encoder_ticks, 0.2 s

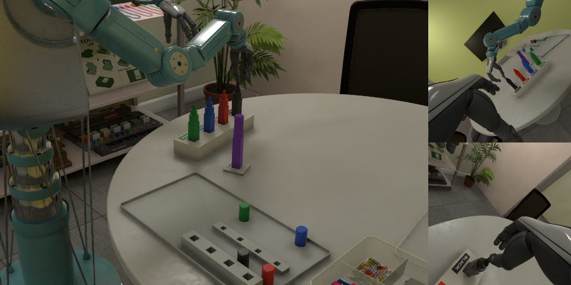R joints 49 13 -25 72 26 -71 1, 632 -169 173, 1 0 -100, 95 32 1, 20, tips 15 30 124, 21 65 126, 4 65 125. L joints 68 23 -52 56 101 -69 -64, 590 103 234, 4 -26 -97, -16 95 -26, 96, tips 15 12 123, 21 -106 124, 4 -106 125. Torso joints 352. Base. Camera -444 -1375 747, 56 69 -45, 78 -62 2
2604,2193,1767,2865,2346,1242,2061,20,15,30,124,21,65,126,4,65,125,2819,2315,1454,2687,3192,1264,1315,96,15,12,123,21,-106,124,4,-106,125,352,0,0,2048

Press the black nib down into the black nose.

2591,2193,1766,2859,2344,1260,2058,25,15,24,126,21,65,126,4,64,125,2820,2314,1454,2686,3192,1264,1315,96,15,12,123,21,-106,124,4,-106,125,352,0,0,2048
